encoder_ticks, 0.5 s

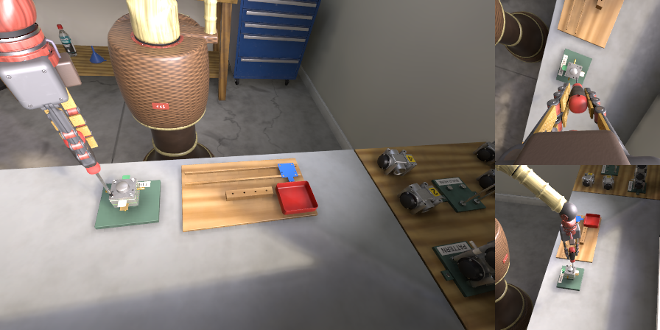R joints 6 15 27 85 2 51 -124, 633 -54 251, 2 3 -100, 90 44 3, 31. Torso joints 263. Camera 952 172 601, -61 17 -77, 12 98 13
2116,2218,2361,3011,2072,2633,642,31,263

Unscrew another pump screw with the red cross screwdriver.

2108,2212,2359,3015,2056,2633,998,22,263
